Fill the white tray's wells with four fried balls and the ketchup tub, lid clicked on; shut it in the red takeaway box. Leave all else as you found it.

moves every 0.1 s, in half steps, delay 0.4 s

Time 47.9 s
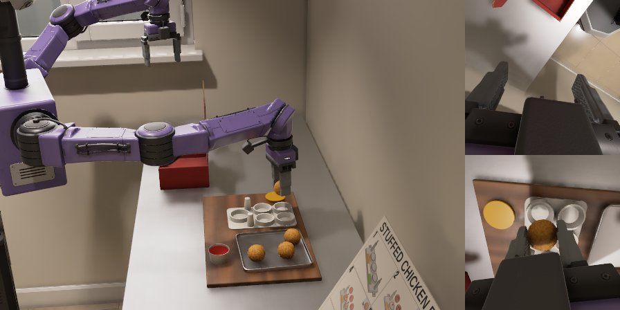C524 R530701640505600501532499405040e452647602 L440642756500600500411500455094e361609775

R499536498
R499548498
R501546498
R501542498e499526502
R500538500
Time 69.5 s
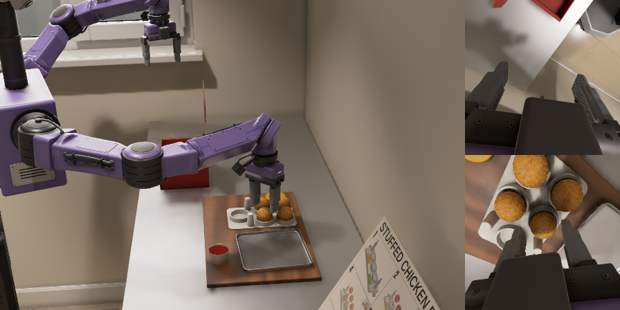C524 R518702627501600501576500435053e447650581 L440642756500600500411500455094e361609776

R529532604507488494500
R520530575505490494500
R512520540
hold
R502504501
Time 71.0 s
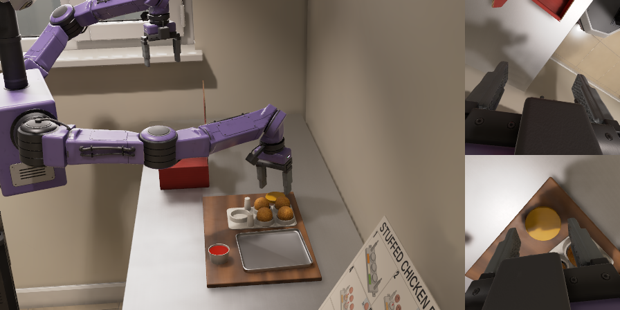C524 R526712658506599510585500447067e452654608 L440642756500600500411500455094e361609775

R500502500500500500500
R498500501500500500497
hold
R498498501500500500497
hold
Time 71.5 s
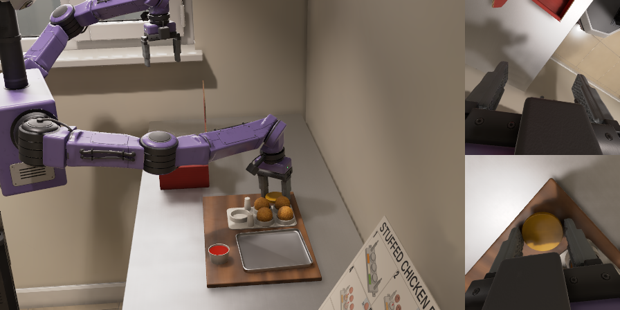C524 R526717658507599510585500447061e451657609 L440642756500600500411500455094e361609776

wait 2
R500468500
R498438494
R485410469500502500500
R466412435500506500500
R446436395500508500500e476482355
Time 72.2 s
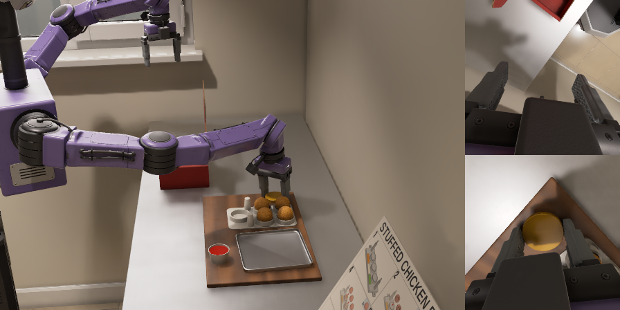C524 R526717658506599510585500447058e451657608 L440642756500600500411500455094e361609776

R434468367501510502500e457496340
R427494352501510502500e440506340
R425500351501512502500
R424502354499512502500
R421502352499512502500
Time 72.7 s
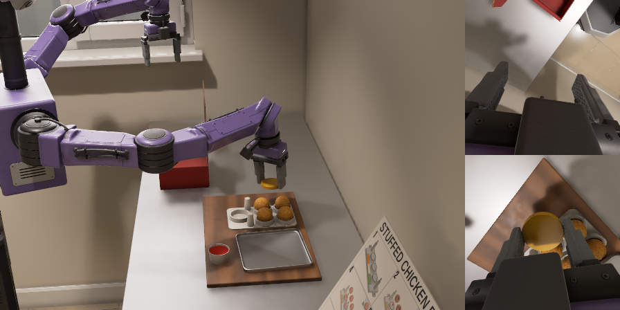C524 R520701647508599510583499444058e448651586 L440642756500600500411500455094e361609775

R421502352499510502500
R422502350501510502500
R424504354501512502500
R427510357499512502500
R438520383499510502500
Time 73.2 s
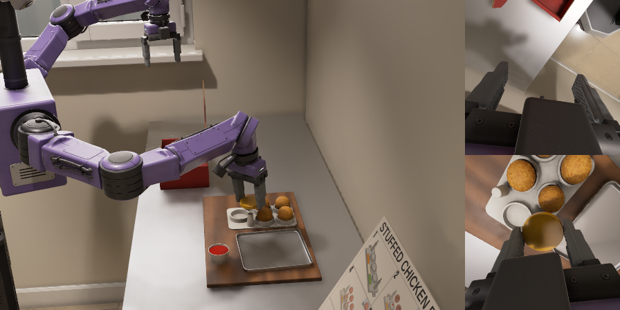C524 R504700614509599510577499437058e430649556 L440642756500600500411500455094e361609776

R453526412
R473522452
R489512478
hold
hold
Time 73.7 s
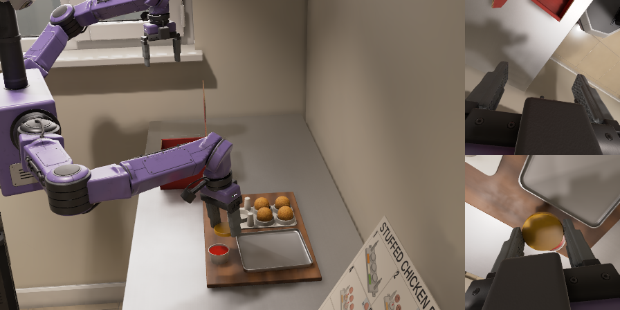C524 R489702584509599509572500431058e408647541 L439642756500600500411500455094e361609776

hold
R499510502500502500500
R499520502
R499526504
R501522502
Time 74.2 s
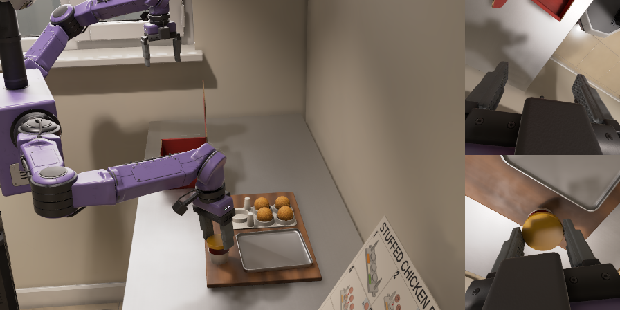C524 R487705580508599509572500431058e406647540 L440642756500600500411500455094e361609776

R501518502
R500516500
R500512500
R500506500500500500508
hold
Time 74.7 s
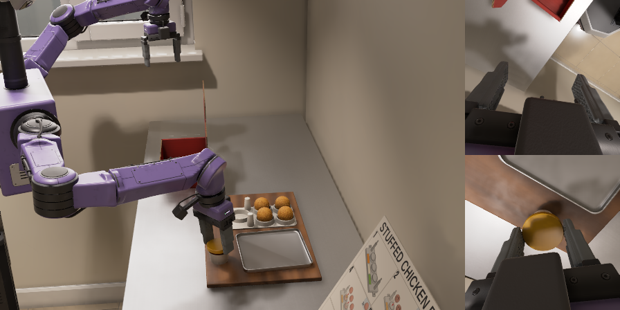C524 R487709580508599509571500430058e407648540 L440642756500600500411500455094e361609776

hold
hold
hold
hold
hold
hold
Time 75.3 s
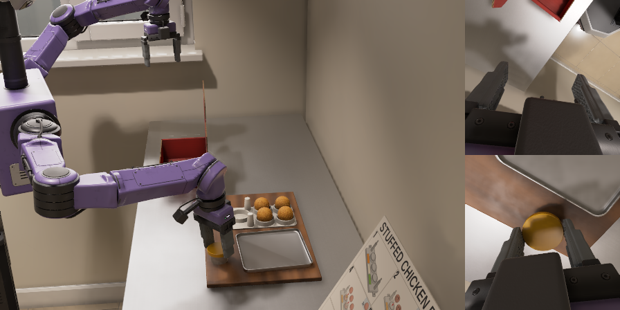C524 R487711580508599509571500430058e407648540 L440642756500600500411500455094e361609776

hold
hold
R507486508
R513474515
R515472514
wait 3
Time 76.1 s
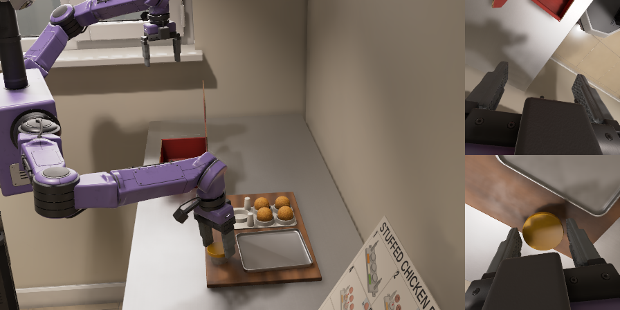C524 R488709581508599509571500430066e408648541 L440642756500600500411500455094e361609776

R498500501500500500474
hold
hold
R500500500
R500502500
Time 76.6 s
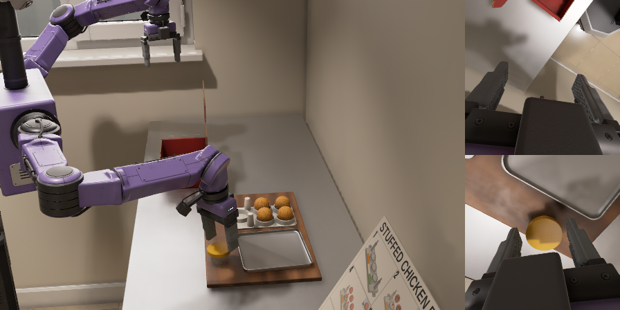C524 R489707582508599509571500430061e409648541 L440642756500600500411500455094e361609776

R499512498
R500522500
R500530500
R500528500
R500530500
R500526500
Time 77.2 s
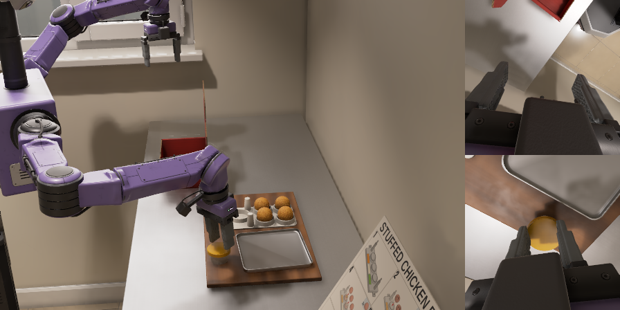C524 R489708582508599509571500430040e409648541 L440642756500600500411500455094e361609776

R500516500
R500506500
R500496500
R500488500
R500486500
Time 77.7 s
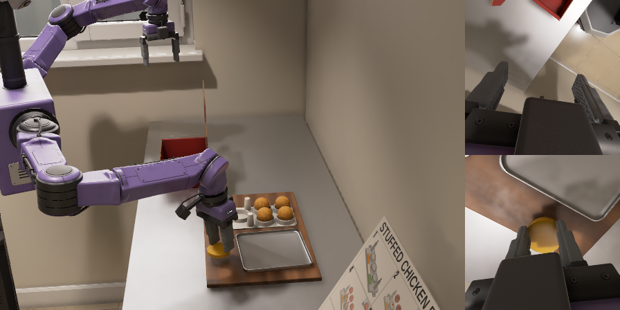C524 R489709582509599508571499430040e409648541 L439642756501600500411500455094e361609776

R500488500502500499530
hold
hold
hold
hold
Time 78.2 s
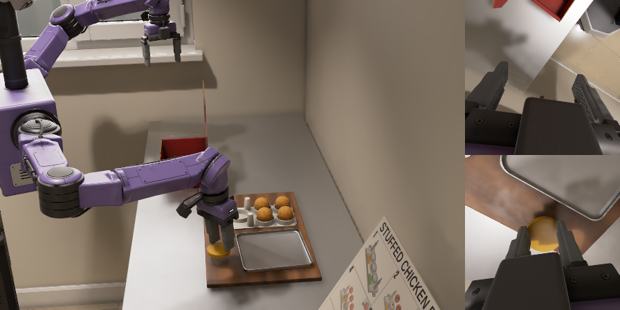C524 R489707582508599508571500430040e409648541 L440642756500600500411500455094e361609775

hold
R492508494
R486516487500500500497
R486528487
R491530492500500500497
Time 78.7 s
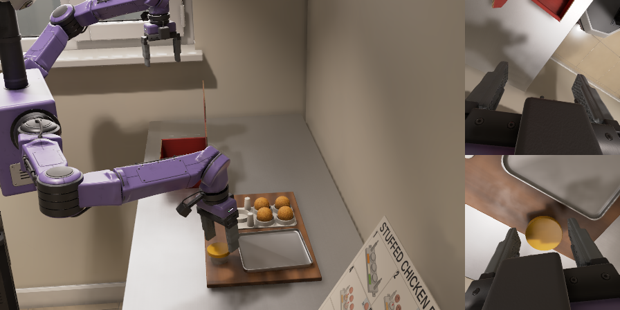C524 R489707582508599509571501430070e409648541 L440642756500600500411500455094e361609776

R499524498
R500512500500500500497
hold
R500500500500500500497
hold
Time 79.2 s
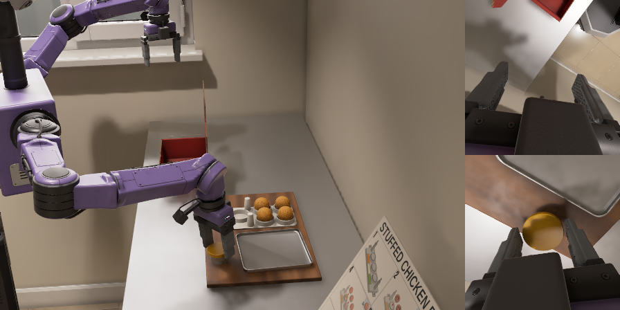C524 R487712580508599509571501430064e407648540 L440642756500600500411500455094e361609776

R500500500500500500497
hold
hold
R500500500500500500496
R500496500500500500508
R500482500
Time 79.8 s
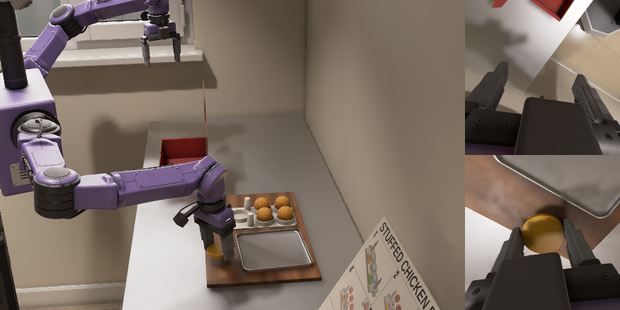C524 R487713581508599509571501430058e407648540 L440642756500600500411500455094e361609776

R500464500
R500452500
R498452501
R500466500
hold
hold
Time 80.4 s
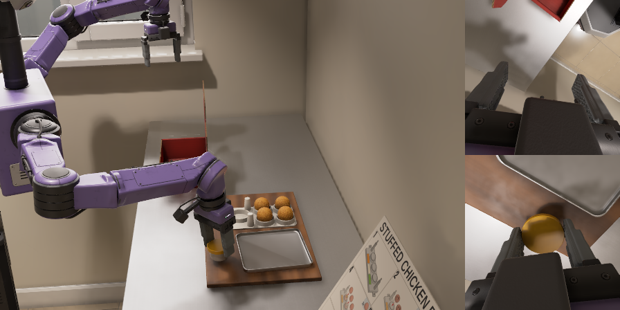C524 R487708580508599509571501430058e407648540 L440642756500600500411500455094e361609776

hold
hold
R500472508499506498500
R503450518499516498500
R511448536500538500500
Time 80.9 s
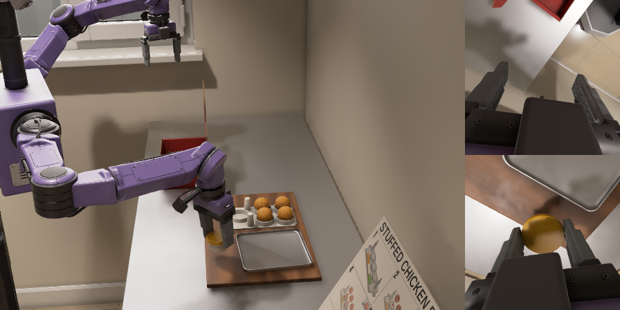C524 R487704580508599509571501430058e407648540 L440642756500600500411500455094e361609776

R516472556499558502500
R520494569501572502500
R521502573500576500500
R521504573499578498500
R520502573499578498500e556508534
R519502572499578498500e557512539 Le502504499
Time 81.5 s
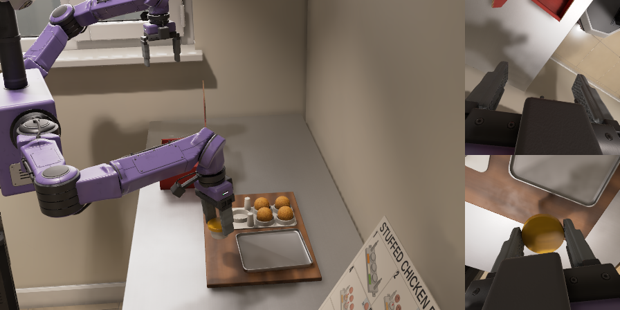C524 R489696587510599506552500415058e412647543 L439642756500600500411500455094e361609776

R519504572502578499500
R519504572502578499500
R521506573500578500500
R520504573500578500500
R520502573500576500500
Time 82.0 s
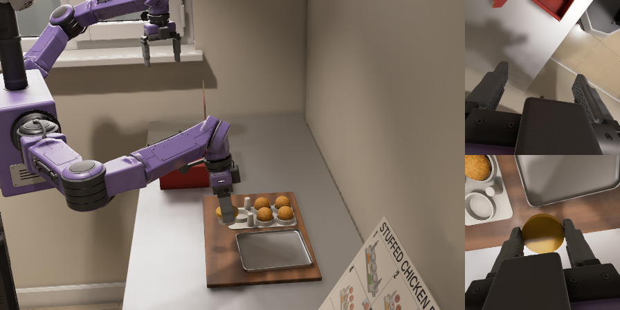C524 R493697603513599499496500400058e424649550 L439642756500600500411500455094e361609775

R517502572499576498500e553496559
R516502568499574498500e547498561
R513504559499564498500
R511502545502548499500
R505500526502528499500
